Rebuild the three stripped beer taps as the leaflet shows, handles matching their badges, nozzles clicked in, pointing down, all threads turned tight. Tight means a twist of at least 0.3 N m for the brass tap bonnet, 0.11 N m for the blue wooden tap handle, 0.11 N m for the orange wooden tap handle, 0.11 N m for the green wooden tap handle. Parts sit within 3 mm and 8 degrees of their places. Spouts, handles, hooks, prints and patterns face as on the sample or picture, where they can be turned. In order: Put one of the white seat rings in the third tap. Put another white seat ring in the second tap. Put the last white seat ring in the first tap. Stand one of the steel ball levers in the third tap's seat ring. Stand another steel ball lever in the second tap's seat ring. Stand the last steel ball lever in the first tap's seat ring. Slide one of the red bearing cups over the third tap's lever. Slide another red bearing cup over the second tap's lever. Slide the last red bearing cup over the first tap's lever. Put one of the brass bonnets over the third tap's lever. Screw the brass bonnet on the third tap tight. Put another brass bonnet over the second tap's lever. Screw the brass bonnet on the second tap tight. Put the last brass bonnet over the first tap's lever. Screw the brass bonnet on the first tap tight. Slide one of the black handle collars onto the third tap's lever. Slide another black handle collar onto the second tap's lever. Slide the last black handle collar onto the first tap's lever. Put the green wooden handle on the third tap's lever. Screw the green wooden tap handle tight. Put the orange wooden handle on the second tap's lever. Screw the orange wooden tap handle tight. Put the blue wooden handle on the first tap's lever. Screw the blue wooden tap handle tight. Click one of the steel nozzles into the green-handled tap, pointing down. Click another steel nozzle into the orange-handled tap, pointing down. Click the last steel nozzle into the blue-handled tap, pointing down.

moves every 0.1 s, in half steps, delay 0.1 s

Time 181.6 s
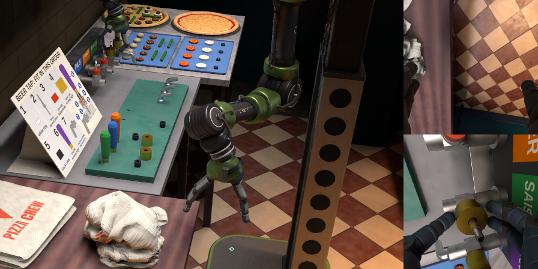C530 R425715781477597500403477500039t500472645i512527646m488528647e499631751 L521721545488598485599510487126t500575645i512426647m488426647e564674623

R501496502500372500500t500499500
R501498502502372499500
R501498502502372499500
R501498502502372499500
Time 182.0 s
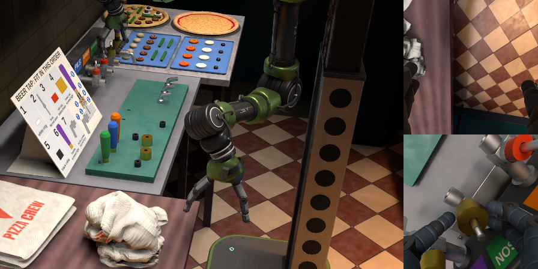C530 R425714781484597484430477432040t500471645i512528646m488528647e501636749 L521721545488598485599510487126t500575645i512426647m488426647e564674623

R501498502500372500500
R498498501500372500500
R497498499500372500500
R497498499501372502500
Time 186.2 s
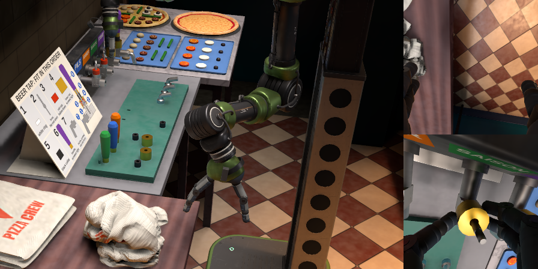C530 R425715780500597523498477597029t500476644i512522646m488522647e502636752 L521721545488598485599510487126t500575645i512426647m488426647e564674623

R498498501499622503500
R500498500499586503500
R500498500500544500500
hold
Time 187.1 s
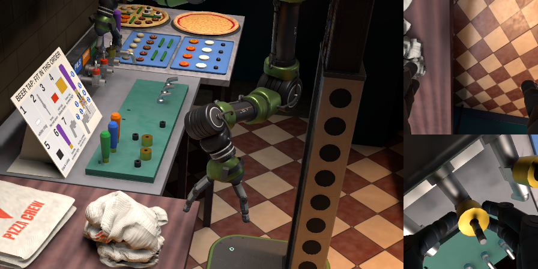C530 R424715780514597518559477578030t500476644i512522646m488523647e506640751 L521721545488598485599510487126t500575645i512426647m488426647e564674623

R504498499500490500500t500498500i500502500m500502500
R504498499500456500500t500497500i500503500m500503500
R506498498500416500500
R508498498500386500500
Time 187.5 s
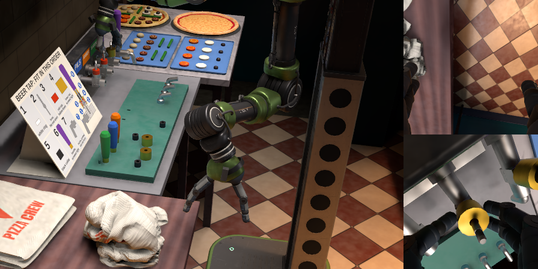C530 R424715780511597520547477585035t500473645i512525646m488525647e505639751 L521721545488598485599510487126t500575645i512426647m488426647e564674623

R508498498500374500500i500502500m500503500
R508496498500372500500t500499501i500502500
R508498498499370498500
R508496499499372498500
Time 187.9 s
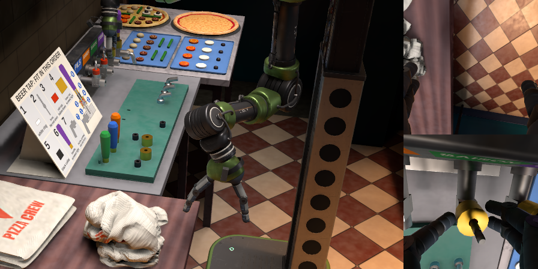C530 R425715780494597522478477595039t500472645i512527646m488528647e501634752 L521721545488598485599510487126t500575645i512426647m488426647e564674623

R509498501499372498500
R507496502500372500500
R505496503500372500500
R505496503500372500500
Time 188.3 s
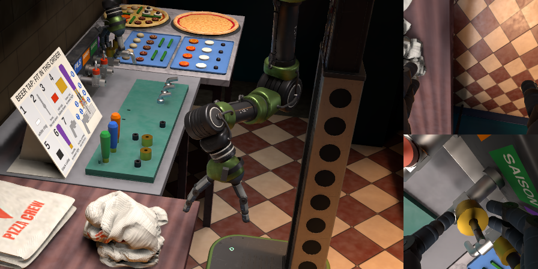C530 R425715781481597512418477552040t500471646i512528646m488528647e498630752 L521721545488598485599510487126t500575645i512426647m488426647e564674623

R505498503499372498500
R504498501499370498500
R503498501500370500500
R503498501500372500500
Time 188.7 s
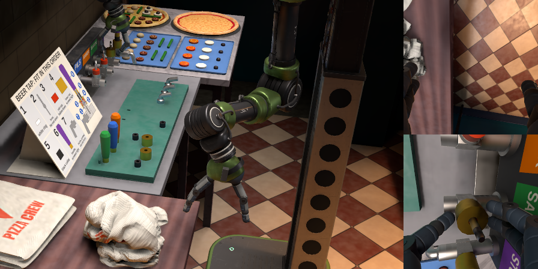C530 R425715781478597495405477481040t500471646i512528646m488528647e499631751 L521721545488598485599510487126t500575645i512426647m488426647e564674623

R503498503500372500500
R501498502502372499500
R501498502502372499500
R500498500502372499500
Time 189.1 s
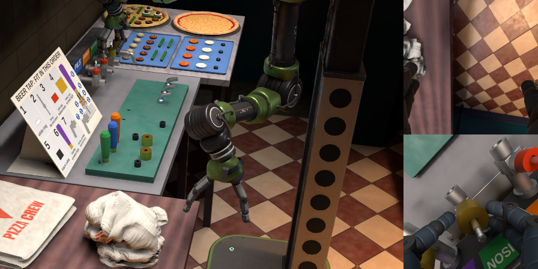C530 R425715781487597481445477420040t500471646i512528646m488528647e502637749 L521721545488598485599510487126t500575645i512426647m488426647e564674623

R498498501500372500500
R497498499501372502500
R498498501501372502500
R499498498501372502500
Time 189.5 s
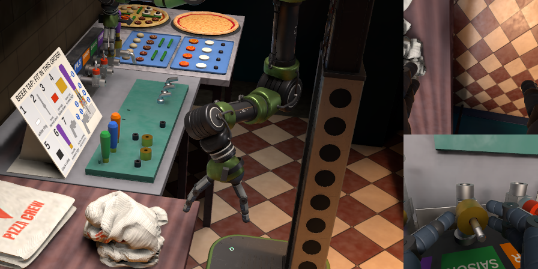C530 R424715781504597477516477404040t500471646i512528646m488528647e506642747 L521721545488598485599510487126t500575645i512426647m488426647e564674623

R499498498500378500500
R500498500501414502500
R501498502501456502500
hold
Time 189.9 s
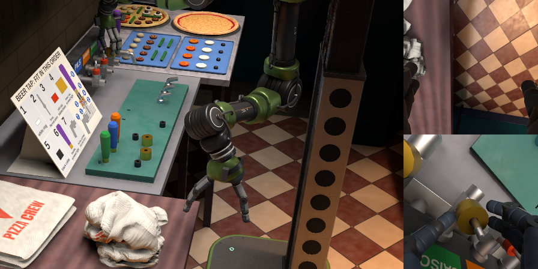C530 R424715781516597485570477432040t500471646i512528646m488528647e508644748 L521721545488598485599510487126t500575645i512426647m488426647e564674623

R504498499500498500500
hold
Rt500504500i500496500m500495500
Rt500505500i500495500
R502498499500502500500t500505500m500495500
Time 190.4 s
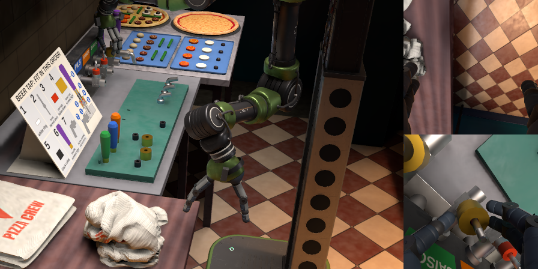C530 R424715781517597485572478434037t500473646i512526646m488527647e508644747 L521721545488598485599510487126t500575645i512426647m488426647e564674623

Rt500502500i500495500m500495500
R502498499500504500500t500503499i500498499m500497499
Rt500509497i500494498m500493498
R502498499500510500500t500514495i500490497m500489496
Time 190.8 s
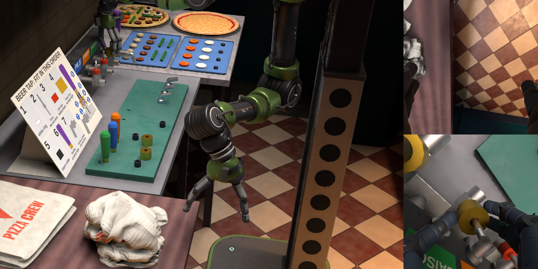C530 R424715781517597485571477433032t500475646i512524647m488524647e508644747 L521721545488598485599510487126t500575645i512426647m488426647e564674623

R504498501500544500500t500516495i500489497m500488497
R506498500500584500500i500488497m500488496
R507498502500614500500i500489497
R509498501500626500500
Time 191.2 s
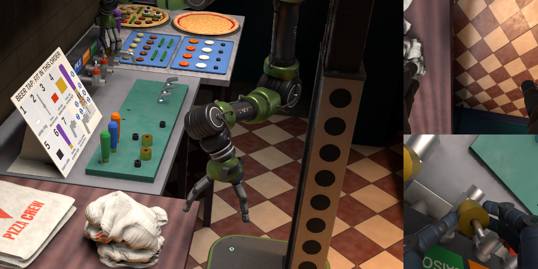C530 R424715781511597480548477415030t500476645i512523646m488523646e507643747 L521721545488598485599510487126t500575645i512426647m488426647e564674623

R508498499500628500500
R508498499502628499500
R508498498500628500500
R508498498499630498500
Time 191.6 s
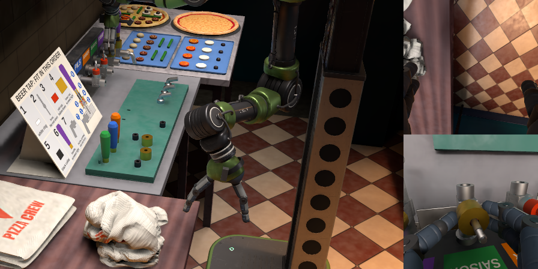C530 R425715781494597478476477406030t500476645i512523646m488523646e504639748 L521721545488598485599510487126t500575645i512426647m488426647e564674623

R507498496500630500500
R505496496499628498500
R504498494500628500500
R504498494500628500500
